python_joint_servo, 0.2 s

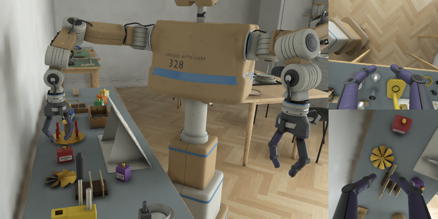R joints 101 39 -126 79 -64 14 -25, 441 -384 191, -1 0 -100, -90 43 1, 30, tips 0 -24 146, 0 23 147. L joints 113 42 -123 78 -77 20 -4, 444 405 287, 0 0 -100, 61 79 0, 32, tips 0 25 146, 0 -24 147. Torso joints 612. Base. Camera 1196 418 653, -86 -41 -31, -44 90 3
right.servo_j([1.771, 0.686, -2.193, 1.374, -1.112, 0.243, -0.428])
right.gripper.move(0.030)
right.move_thumb(0.000, -0.024, 0.146)
right.move_index(0.000, 0.023, 0.147)
left.servo_j([1.979, 0.732, -2.144, 1.363, -1.338, 0.348, -0.065])
left.gripper.move(0.032)
left.move_thumb(0.000, 0.025, 0.146)
left.move_index(0.000, -0.024, 0.147)
torso.move(0.612)
base.move(0.000, 0.000, 0.000)

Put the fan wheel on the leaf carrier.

right.servo_j([1.616, 0.684, -2.174, 1.277, -1.013, 0.189, -0.697])
right.move_index(0.000, 0.024, 0.147)
left.servo_j([1.976, 0.732, -2.144, 1.363, -1.335, 0.346, -0.064])
torso.move(0.613)
